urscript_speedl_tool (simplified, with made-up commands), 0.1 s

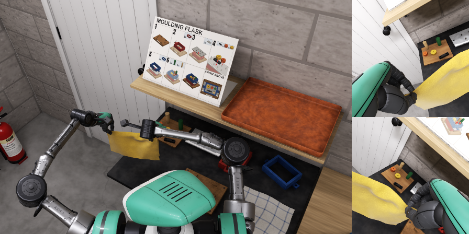R -152 1088 962, -12 99 5, 29 -1 96, 0, tips 16 50 121, 15 64 125, 6 45 63, -10 43 56, -22 42 51. L -341 1087 1017, 12 99 -2, -29 1 -96, 0, tips 16 -44 122, 16 -58 124, 7 -45 62, -10 -43 56, -22 -42 51. Base. Camera 2186, -3 70 71, 100 4 0

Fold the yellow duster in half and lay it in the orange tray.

right: speedl(in_tool([0.012, 0.004, -0.083, 0.00, 0.00, 0.00]), a=5)
right: rq_move(255)
right: set_thumb([0.000, 0.000, 0.000])
right: set_index([0.000, 0.000, 0.000])
right: set_middle([0.000, 0.000, 0.000])
right: set_ring([0.000, 0.000, 0.000])
right: set_little([0.000, 0.000, 0.000])
left: speedl(in_tool([0.010, -0.002, -0.081, 0.00, 0.00, 0.00]), a=5)
left: rq_move(255)
left: set_thumb([0.000, 0.000, 0.000])
left: set_index([0.000, 0.000, 0.000])
left: set_middle([0.000, 0.000, 0.000])
left: set_ring([0.000, 0.000, 0.000])
left: set_little([0.000, 0.000, 0.000])
set_base([0.000, 0.000, 0.00])
